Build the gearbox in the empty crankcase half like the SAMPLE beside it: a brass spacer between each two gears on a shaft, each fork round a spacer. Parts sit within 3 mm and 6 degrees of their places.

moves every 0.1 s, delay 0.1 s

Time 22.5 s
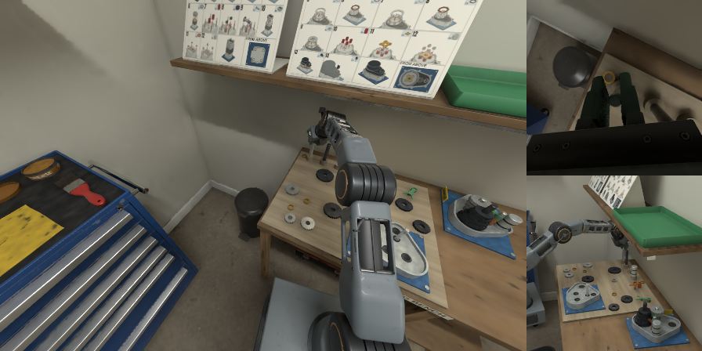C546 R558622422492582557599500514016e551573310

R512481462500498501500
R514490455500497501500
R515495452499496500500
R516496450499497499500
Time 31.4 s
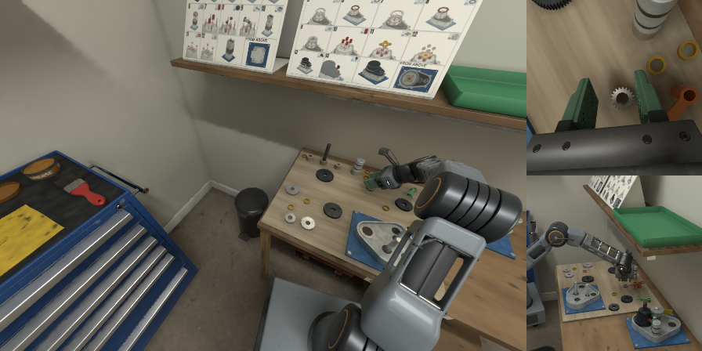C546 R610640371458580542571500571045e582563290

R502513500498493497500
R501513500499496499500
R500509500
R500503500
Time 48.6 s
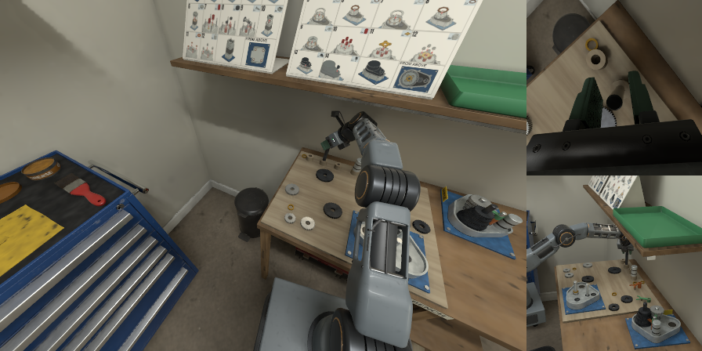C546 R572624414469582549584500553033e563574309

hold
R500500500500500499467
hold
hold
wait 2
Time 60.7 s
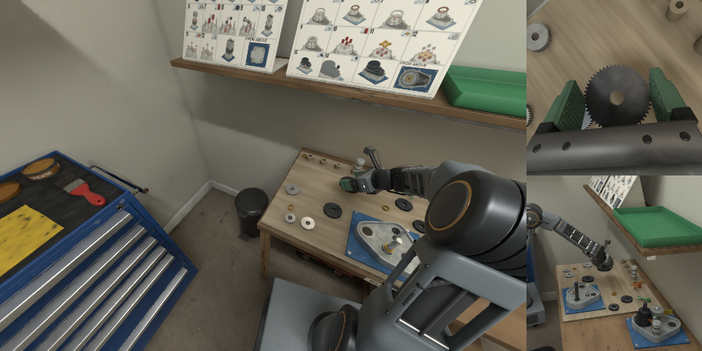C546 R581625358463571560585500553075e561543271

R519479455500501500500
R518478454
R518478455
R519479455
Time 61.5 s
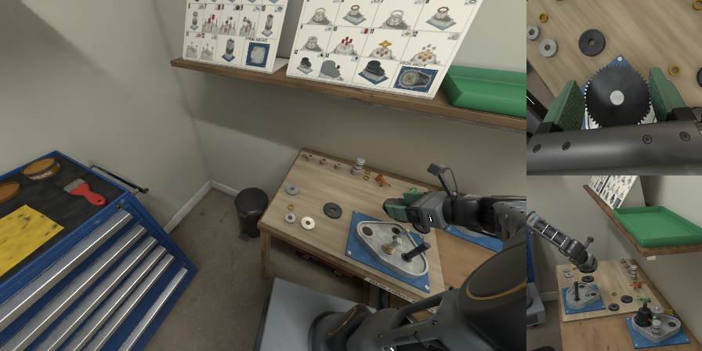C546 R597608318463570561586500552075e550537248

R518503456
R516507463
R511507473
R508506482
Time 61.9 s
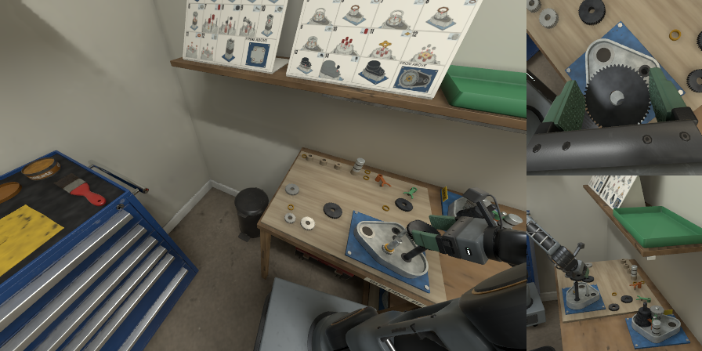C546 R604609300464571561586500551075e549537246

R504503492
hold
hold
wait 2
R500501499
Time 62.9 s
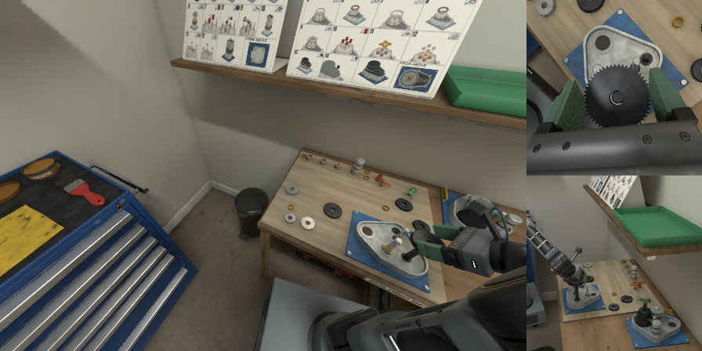C546 R605613297464571561586500551075e551537246

R500522500
R500528499
R500532499500501499500
R501532499
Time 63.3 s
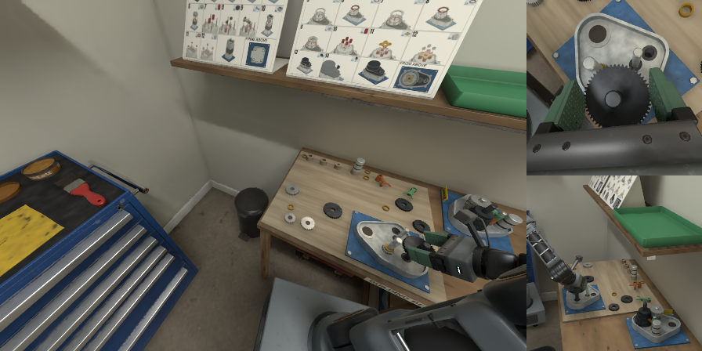C546 R605624297464571561586500551075e556537248

R501529500
R500521500
R500513499
R500506499
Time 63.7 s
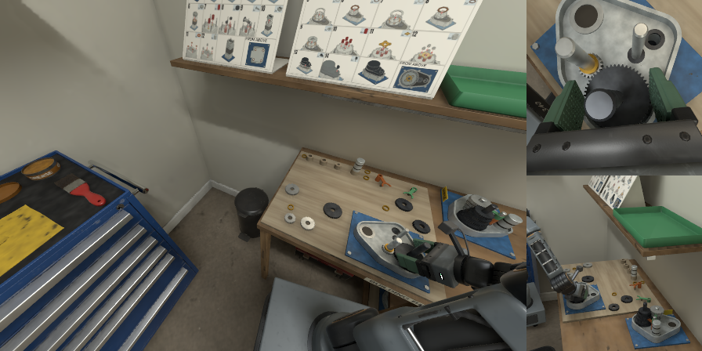C546 R605636297464571561586500551075e565539250

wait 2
R500500500500500500510
R500500500500500500506
R500499500
R500497500
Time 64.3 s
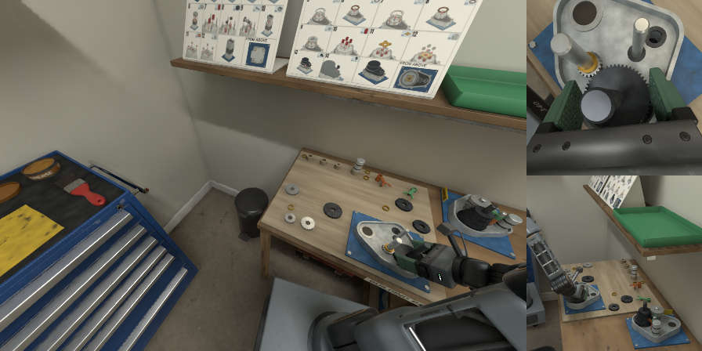C546 R605637297464571561586500550075e566540250

R499486500
R498472500500499500500
R494461501
R491457506500498500500
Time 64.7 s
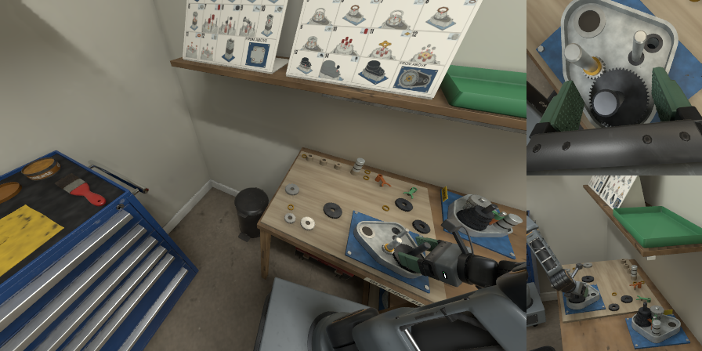C546 R605630297464571561586500551081e561538249

R493467522500495500500
R501483539500493501500
R512493547500493501500
R519498547500493500500
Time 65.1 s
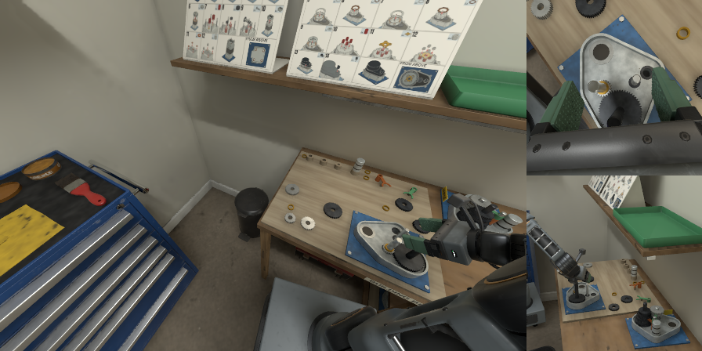C546 R603616306460571558583500556081e555537249

R520507547501493500500
R519517546501493500500
R515526543501493500500
R512532541500494500500
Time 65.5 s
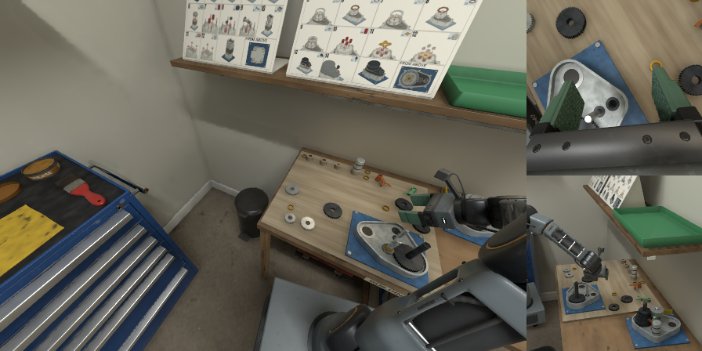C546 R611619326454571553576500565081e570543260

R509533536500495500500
R508530530501495500500
R506523522501497500500
R504515514500498500500
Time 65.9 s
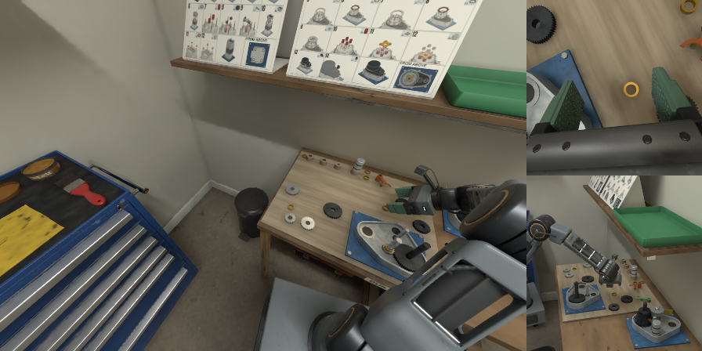C546 R616632342449571549569500572081e583553273

R502508506
hold
R500501500
hold
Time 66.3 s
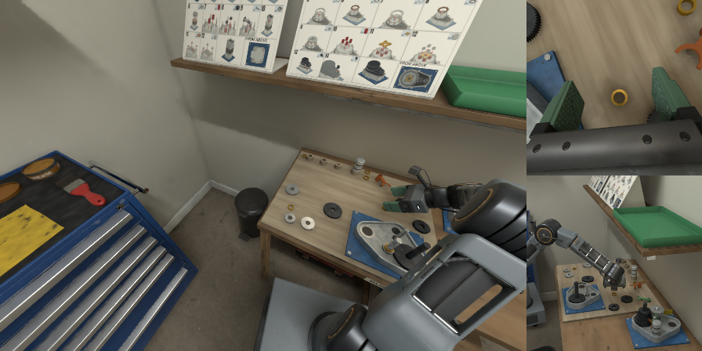C546 R617636346448571548568501573081e585557277

hold
hold
R500510500500500500460
R500521500
R501522500
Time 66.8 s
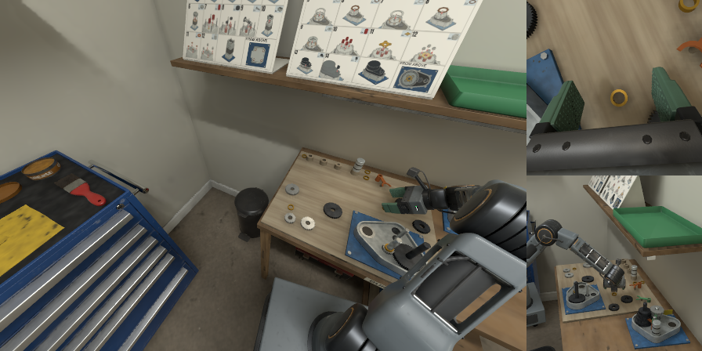C546 R617640346448571548568501573081e586557277

R500516499
R500508499
hold
hold
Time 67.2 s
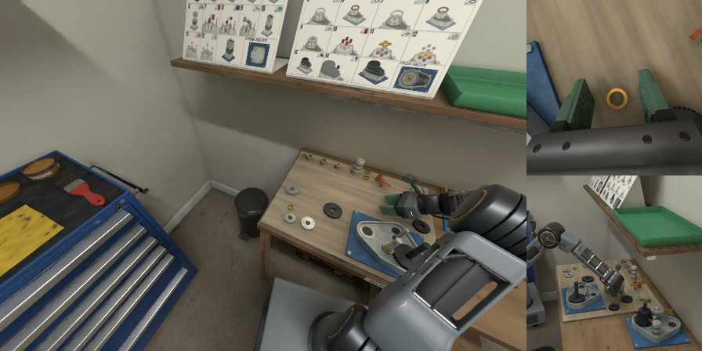C546 R617646346448571548568500573050e588560279

hold
hold
hold
R500500500500500500460
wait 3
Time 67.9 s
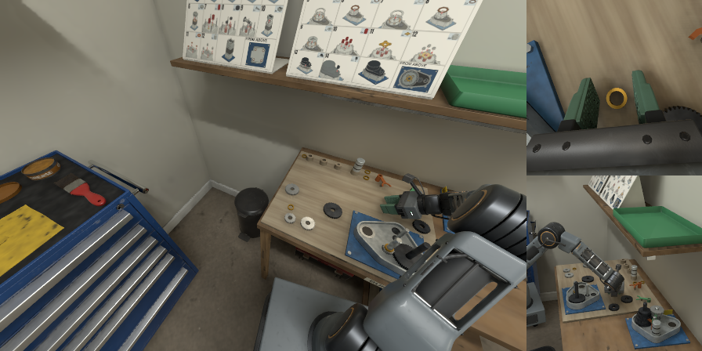C546 R617645346448571548568500573041e588560279

hold
hold
hold
hold
R499493498
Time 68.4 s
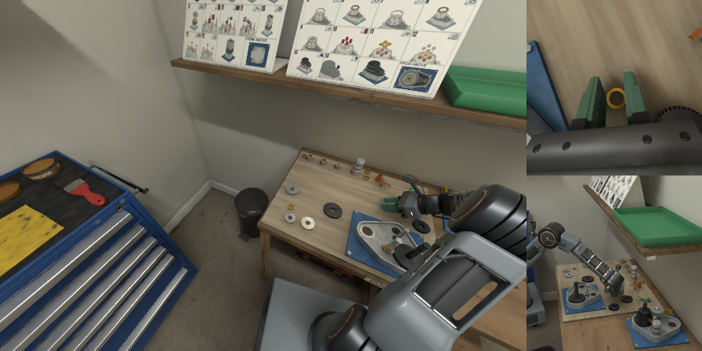C546 R617645346448571548568500573024e588560279

R499481495500501500500
R497472485500503500500
R493467472500505500500
R491466464500506500500
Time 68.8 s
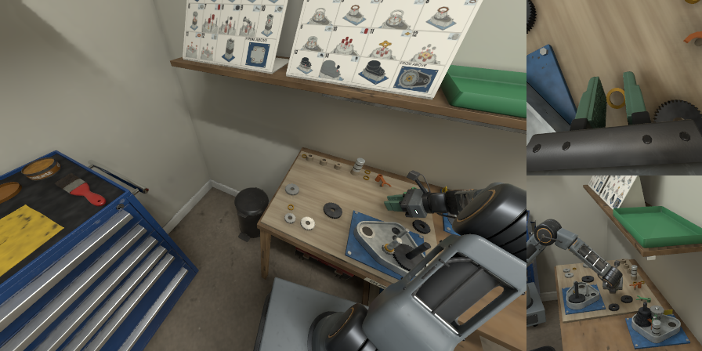C546 R616638342449571549570500572024e585555275

R491466461500506500500
R491466461500506500500
R491466462500506500500
R490467461500506501500
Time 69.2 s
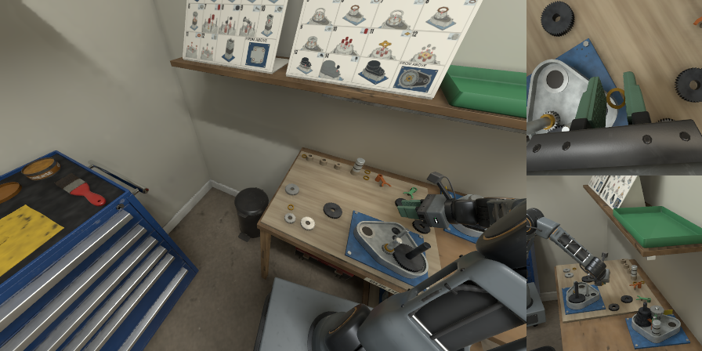C546 R612623326455571554577499564024e572543261

R490470459499507501500
R490479458499507500500
R491491459500506500500
R493500466500505500500
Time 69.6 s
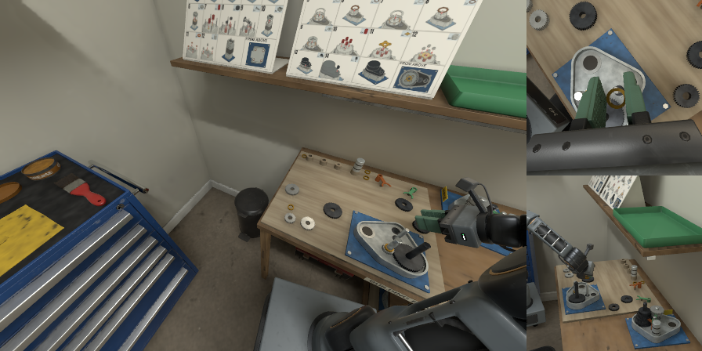C546 R608610308461571559583500556024e556538249

R495505477499503500500
R497505488499501500500
R499503495
hold
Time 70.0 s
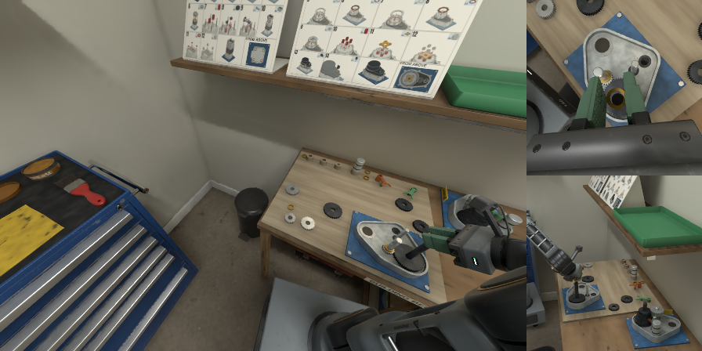C546 R605611297464571561586500551024e550537246

hold
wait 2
R501501501
R502504501
R501507500
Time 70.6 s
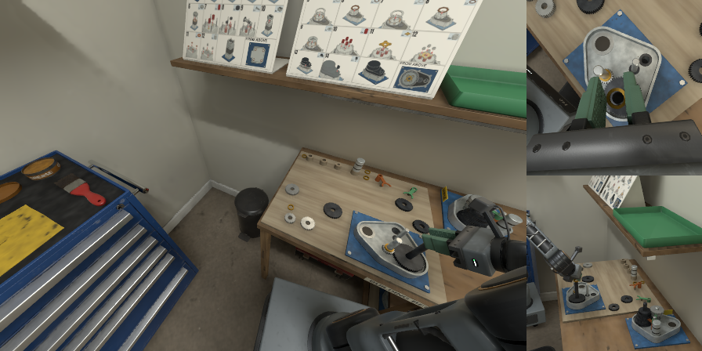C546 R605612297464571560586500551024e550537246

R500510500
R500519500
R501529500
R501536500500501500500
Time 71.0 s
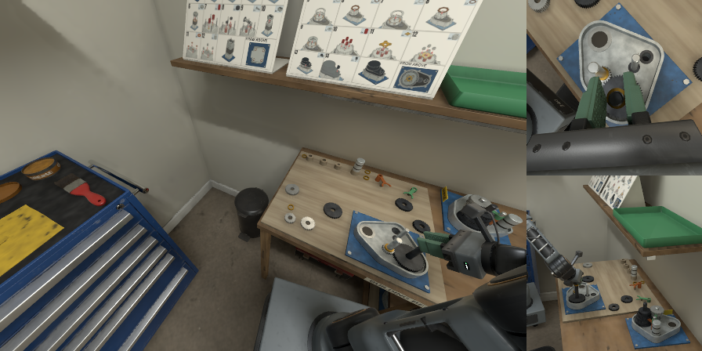C546 R605619297464571561586500551023e553537247

R500538500
R500530500500500500500
R500520500
R500510500
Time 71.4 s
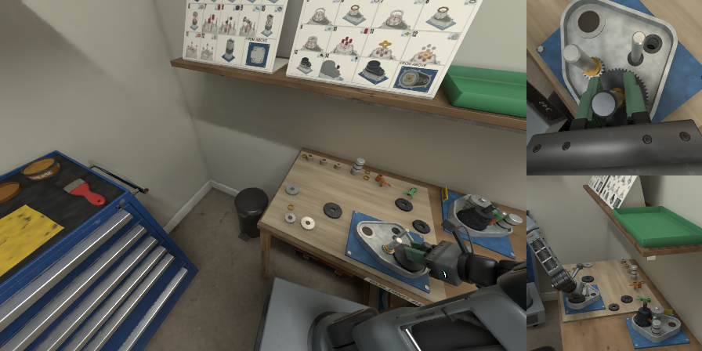C546 R605633297464571561586500551023e563539250

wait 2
R500500499500500500540
R500500499500500500540
R500499500500500500540
R500496500500500500540
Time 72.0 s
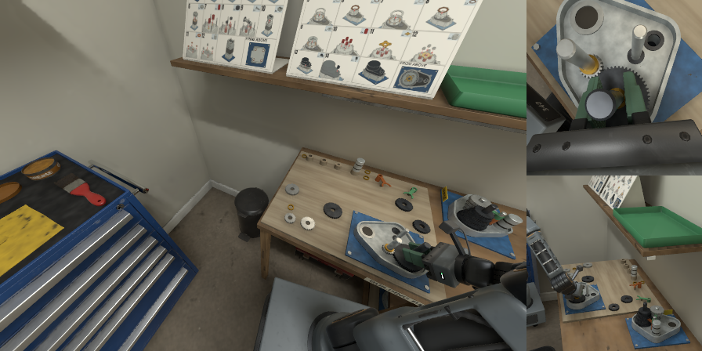C546 R605635297464571561586500551026e565539250

R500487500500500500538
R499476501
R498464506
R496457512
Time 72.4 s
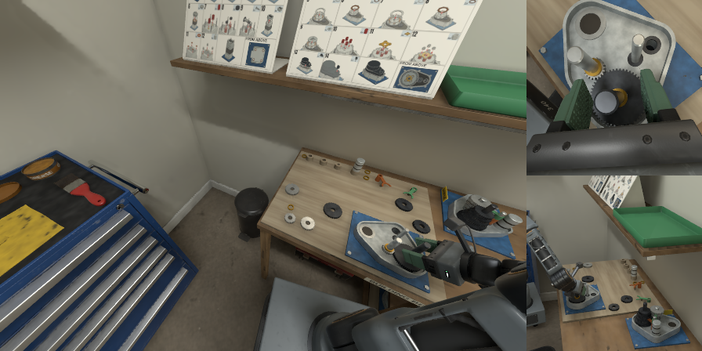C546 R605629297464571561586500551062e560538249

R491467524
R487482537
R481498542
R474509539
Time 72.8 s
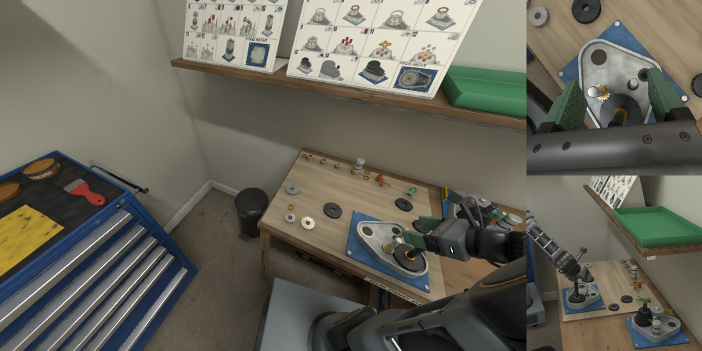C546 R602615307464571561586500551073e552537248

R465515530
R459517523
R458519522
R461521525
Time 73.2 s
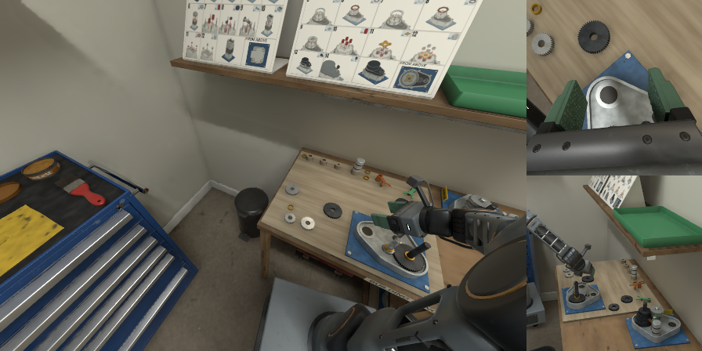C546 R587620322464571561586500551073e550537248

R465523529
R468523531
R472521529
R476518525
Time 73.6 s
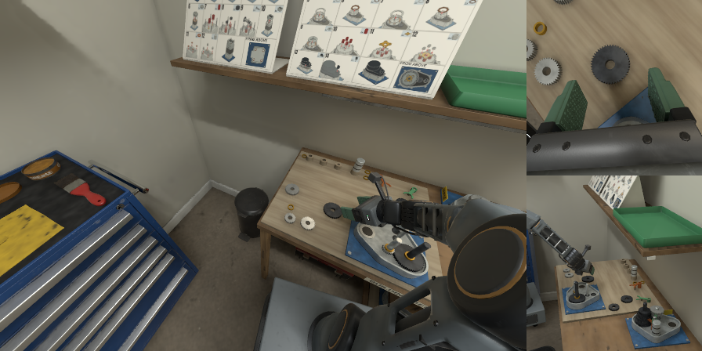C546 R572630334464571561586500551073e551537253

R482514518
R489509511500501500500
R495505506
hold
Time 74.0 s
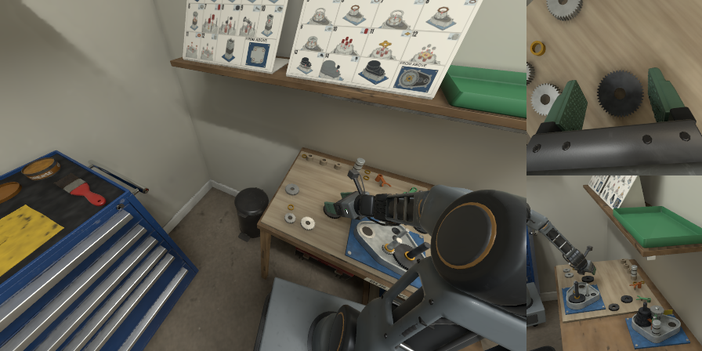C546 R563636343465571561587500550073e553539261

hold
hold
R500500499500500500510
hold
R500500500
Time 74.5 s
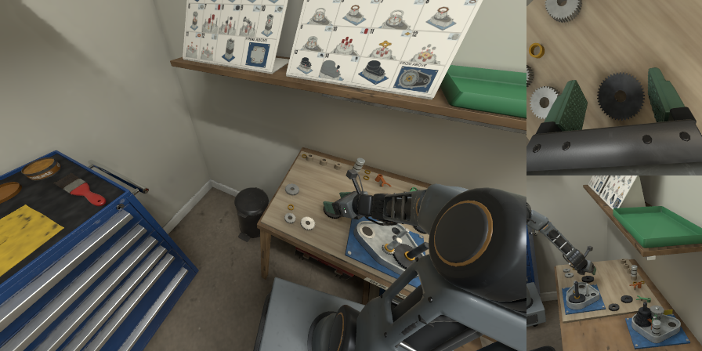C546 R563636343465571561587500550073e553539261

hold
hold
hold
R500506500
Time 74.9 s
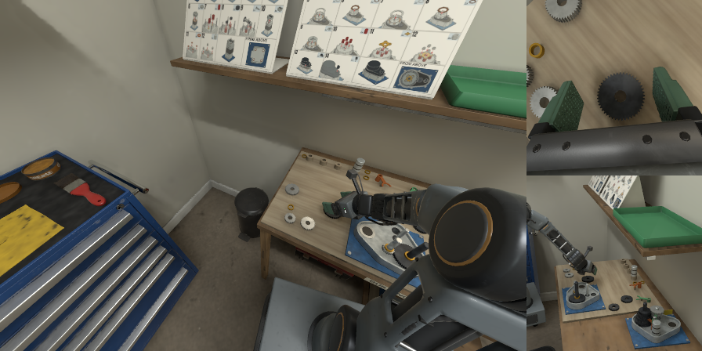C546 R563636343465571561587500550083e553539261

R501516501
R501521501
R501519501
R501513500
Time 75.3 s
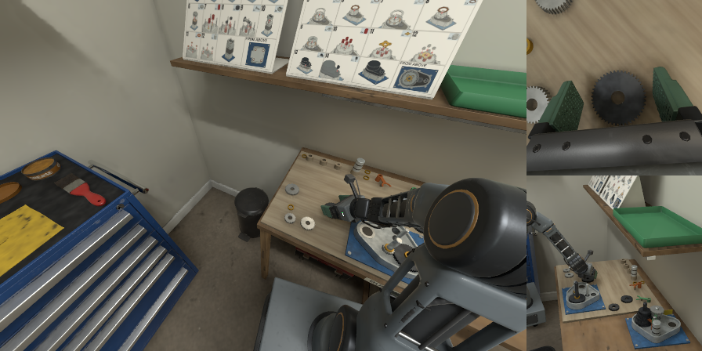C546 R563643344465571561587500550083e555540266

hold
hold
hold
R500500500500500500460
R500500500500500500460
